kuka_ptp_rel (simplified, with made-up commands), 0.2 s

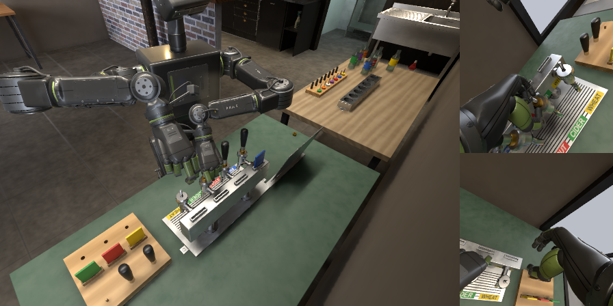R joints 124 52 -105 115 -98 74 -119, 482 -194 1140, 0 1 -100, 100 6 0, 38, tips 14 21 124, 24 73 125, 6 73 125, -10 40 66, -21 39 59. L joints 90 5 -96 111 48 -88 100, 404 -101 972, 4 -3 -100, -98 18 -4, 17, tips 17 -24 106, 17 -69 108, 6 -43 74, -10 -40 63, -21 -39 57. Torso joints 438. Base. Camera 878 -324 1590, -60 41 -69, 53 85 3

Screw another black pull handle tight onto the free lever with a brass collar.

R: PTP_REL {A1 -0.64, A2 0.20, A3 -0.04, A4 0.43, A5 -0.73, A6 -0.27, A7 0.40}
R: GRIP(37.5)
L: PTP_REL {A1 2.25, A2 0.11, A3 1.72, A4 0.40, A5 2.78, A6 -0.79, A7 -0.56}
L: GRIP(17.3)
L: SET_ring({ring_x 0.0, ring_y 0.0, ring_z 1.6})
L: SET_little({little_x -0.4, little_y 0.1, little_z 1.6})
SET_torso({t1 4.8})
